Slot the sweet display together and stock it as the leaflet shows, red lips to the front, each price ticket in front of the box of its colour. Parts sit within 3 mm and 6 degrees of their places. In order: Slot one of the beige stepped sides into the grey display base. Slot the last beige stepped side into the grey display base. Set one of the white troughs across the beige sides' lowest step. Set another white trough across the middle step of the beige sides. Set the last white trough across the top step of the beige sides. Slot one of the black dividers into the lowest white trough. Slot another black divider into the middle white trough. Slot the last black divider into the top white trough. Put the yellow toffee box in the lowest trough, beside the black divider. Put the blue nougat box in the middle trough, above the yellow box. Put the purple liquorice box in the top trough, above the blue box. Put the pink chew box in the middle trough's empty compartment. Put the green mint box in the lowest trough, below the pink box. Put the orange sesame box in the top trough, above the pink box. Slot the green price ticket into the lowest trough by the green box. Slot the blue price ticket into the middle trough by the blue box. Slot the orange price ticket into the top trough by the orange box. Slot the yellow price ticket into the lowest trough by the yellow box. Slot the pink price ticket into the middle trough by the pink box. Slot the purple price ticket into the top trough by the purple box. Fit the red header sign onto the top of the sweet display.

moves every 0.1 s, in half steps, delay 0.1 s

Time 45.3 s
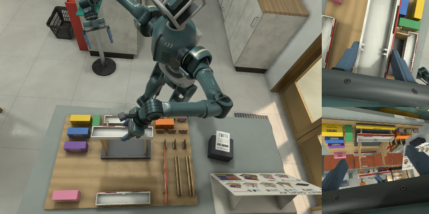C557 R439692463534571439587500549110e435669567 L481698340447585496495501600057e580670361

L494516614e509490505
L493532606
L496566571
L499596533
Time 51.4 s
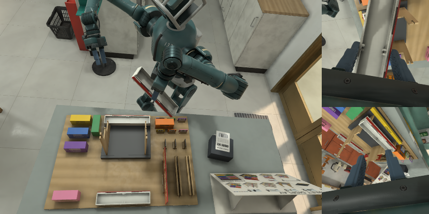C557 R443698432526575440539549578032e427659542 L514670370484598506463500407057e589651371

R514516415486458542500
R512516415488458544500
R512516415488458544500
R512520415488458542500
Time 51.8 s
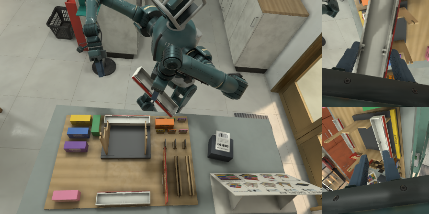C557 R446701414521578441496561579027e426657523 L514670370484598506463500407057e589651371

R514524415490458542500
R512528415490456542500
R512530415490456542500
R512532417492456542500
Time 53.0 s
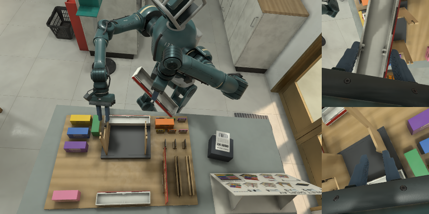C557 R454720361506581442402517513027e445672469 L514670370484598506463500407057e589651371

R505522451500474526500
R503520463499480518500
R499512480497490510500
hold
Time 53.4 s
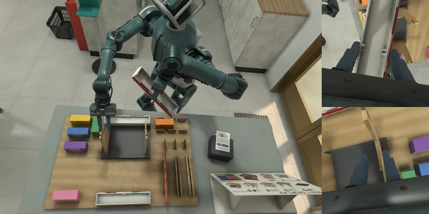C557 R455724351504582443400501495027e457679458 L514670370484598506463500407057e589651371

hold
hold
R496500503502500500500
R493500505
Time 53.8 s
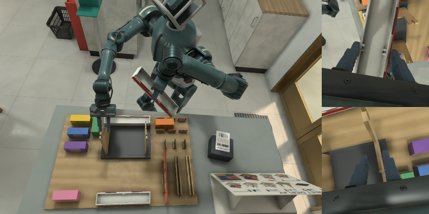C557 R454724351503582442400500495027e458680457 L514670370484598506463500407057e589651371

R495508505
R498518502
R500532502
R500542500
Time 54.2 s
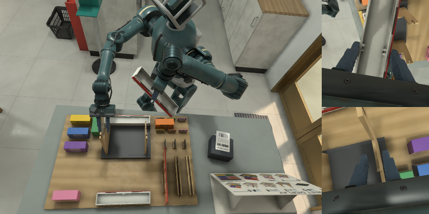C557 R454726352503582443400500495027e457681458 L514670370484598506463500407057e589651371

R500548500
R500548500
R500536500
R500522500
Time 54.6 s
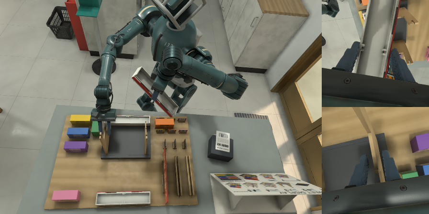C557 R454736352503582443400500495027e457685458 L514670370484598506463500407057e589651371

R500510500
R500504500
hold
R500500500500500500473
hold
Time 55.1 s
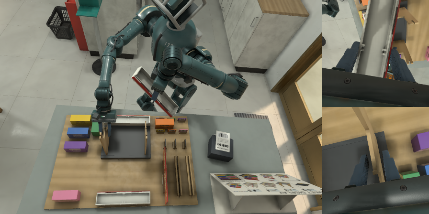C557 R454738352503582443400500495027e457687458 L514670370484598506463500407057e589651371

hold
hold
hold
hold
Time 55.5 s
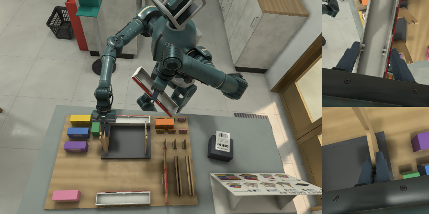C557 R454738352503582443400500495006e457687458 L514670370484598506463500407057e589651371

hold
hold
R500500500500500500516
hold
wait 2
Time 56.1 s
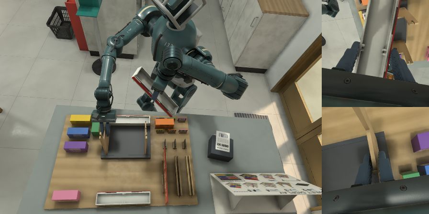C557 R454738352503582443400500495018e457687458 L514670370484598506463500407057e589651371

hold
hold
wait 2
R500482500 L498500500500508498500
R500462500 L494502499497518494500
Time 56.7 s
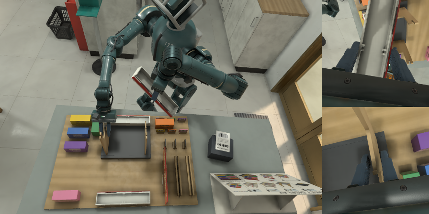C557 R454738352503582443400500495021e457687458 L514670370484598506463500407057e589651371

R500436500 L490506499495532493500
R499422506500502498500 L486512500495542491500
R495416523498512488500 L484518498492550489500
R492422544499526476500 L480520499490554489500
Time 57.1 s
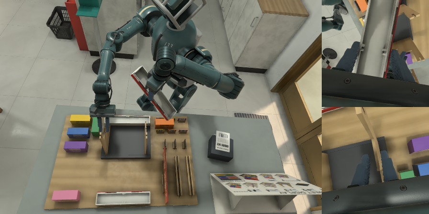C557 R454724353503582443400501496021e457681458 L511672370492599506441500419057e584650370

R489440564499536466500e433440566 L477520497486558490500
R491460574498542460500 L479520497486558490500
R491472578500544458500 L479520497485558492500
R491476578502544457500 L477520495485558494500e482488505
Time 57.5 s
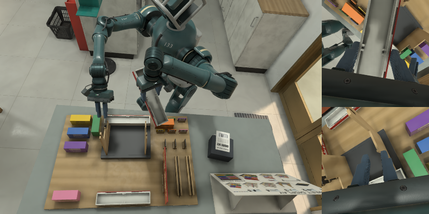C557 R452713366507580440406525523021e444669471 L507676369500600499413500451057e577649369

R489478578502544455500 L477520495485560496500e489482510
R489478578502544455500 L477520495486560498500e491490505
R489478578504542455500 L475520496484558498500
R489478576506542455500 L473520496484558500500
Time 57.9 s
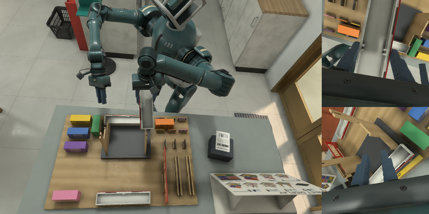C557 R450707383512577437430551550021e433662488 L502681368500599487400499492057e574647370

R489480578506542455500 L473522496484558502500
R489478578506542455500 L473526496484558504500
R489478578506542455500 L473526496485558506500
R487480579507540452500 L471526498485560508500
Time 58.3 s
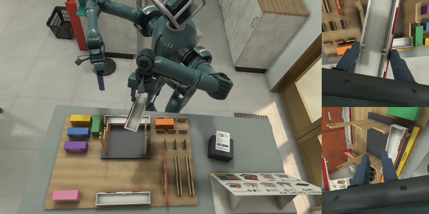C557 R448703399517574435468566568021e427659506 L496686367491597477406499534057e573649368

R487482579507540452500 L471526498485560508500
R489484576510538454500 L469528498487558510500
R489484576510538454500 L470526500490558512500
R489484578510538454500 L472526500490558514500
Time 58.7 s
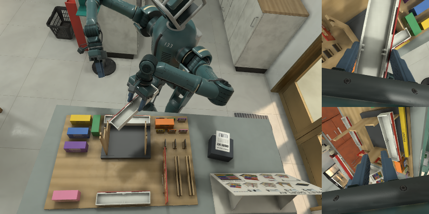C557 R445699416523571433512566574021e425659524 L490692367474593476430499571057e575655366

R489484578511538452500 L472526502490558514500
R489484578511538452500 L470528504492558515500
R487486579511536452500 L470534502494558515500
R487484579513536452500e520518580 L472542504496556515500
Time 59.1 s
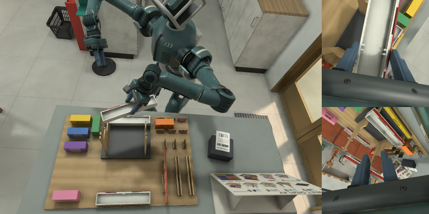C557 R443695432527567431553550569021e426661542 L484698368456589485466499594057e579663363

R489484576513534454500e523518573 L479566505498544512500e517538491
R491484574514532456500 L486590502499530508500e517534493
R492488568514530458500 L494604499
R490490558513526464500 L498604500500504500500
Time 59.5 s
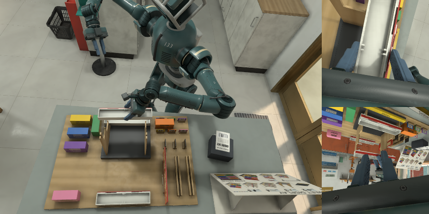C557 R441692448532563430581521555021e431666559 L480713368447585498494499600057e583671361

R492494546510520470500 L500594500
R495496533507514479500 L502580500
R497500519505506489500 L502560500
R499500506 L500542500
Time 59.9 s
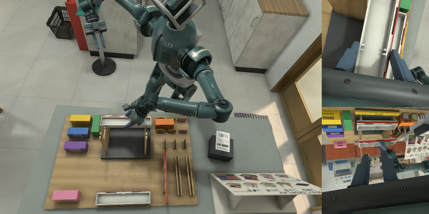C557 R440691457535561429590501544021e434671567 L480732368447585498494499600057e583678360

L500522500
R500500500500500500500
R500500500
hold
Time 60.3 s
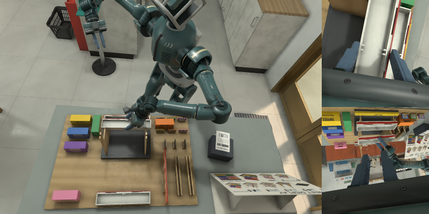C557 R440691457535561429590500544021e434672568 L480736368447585498494499600057e582680359

L500500498
L497500494500502500500
L497502490502502498500
L497502492
L499504496500500498500
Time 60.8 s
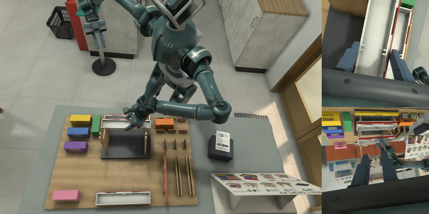C557 R440691457535561429590500544021e434672568 L479736367448585499495499600057e582680359

hold
L500502500
L500506500
L500510500
